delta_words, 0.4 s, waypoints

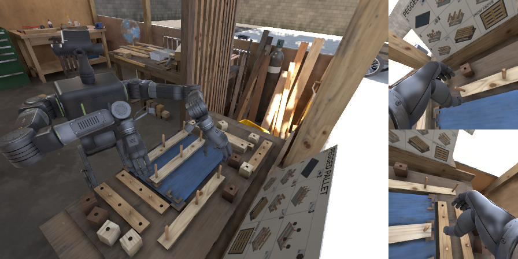R -159 540 515, 17 98 5, 42 -2 -91, 62, tips 15 8 125, 21 85 126, 3 85 126, -12 86 122, -28 88 109. L 115 540 570, 0 100 0, -89 0 45, 60, tips 15 -9 124, 21 -84 126, 4 -84 125, -12 -85 121, -27 -87 109. Base. Camera 726, 3 58 82, 100 -5 0

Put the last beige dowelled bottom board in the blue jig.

R right 0 tipaway 0 open 1t500499500i500500500m500500500r500500500l500500500 L right 0 close 1t500500500i500500500m501501500r500500500 B499518409
